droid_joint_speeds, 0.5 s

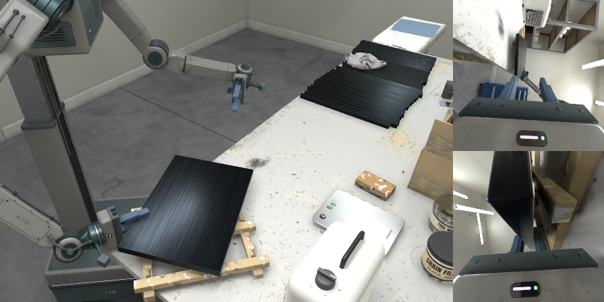R joints -46 47 82 10 57 -65, 282 -499 66, 90 44 -5, -4 -3 -100, 18. L joints 31 -5 46 80 -101 -11, 593 -20 127, -27 -96 -5, 3 -6 100, 47. Torso joints 877. Camera 442 -1242 854, 7 79 -61, 99 -10 -1

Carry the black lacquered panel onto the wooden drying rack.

[0.39, 0.12, -0.69, -0.49, 0.66, 0.46, 1.00, 0.00, 0.00, 0.00, 0.00, 0.00, 0.00, 0.57, 0.000]
